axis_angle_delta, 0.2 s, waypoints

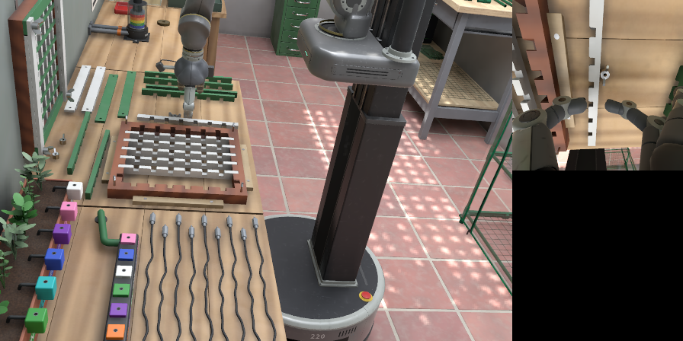R 462 -50 823, 0 -5 -100, -4 -100 5, 28, tips 0 -29 158, 30 125 157, 0 22 160, -30 121 160. Base. Camera 512 1468 1600, -16 -83 -54, -99 10 13

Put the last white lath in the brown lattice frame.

position: -0.2 0.6 -0.7; rotation: 0.89 -0.45 0.00 0.5; gripper: 2.2; thumb: 0.0 0.5 0.0; index: 0.0 0.1 0.0; middle: 0.0 -0.1 -0.1; ring: 0.0 0.4 -0.4
base: 0.0 0.0 0.0
